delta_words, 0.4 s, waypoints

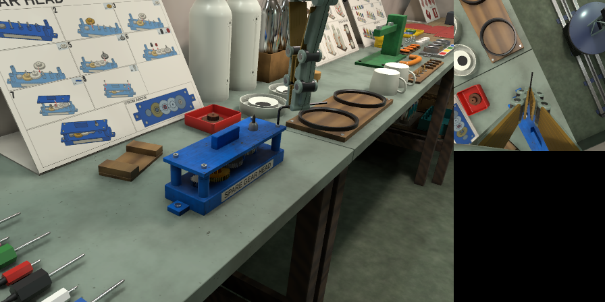R 131 210 680, 1 100 0, 34 0 -94, 3. Base. Camera 331, 2 42 91, 100 -4 0

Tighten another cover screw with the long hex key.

R left 2 up 5 away 1 ccw 3 tipleft 1 close 2 B500500500
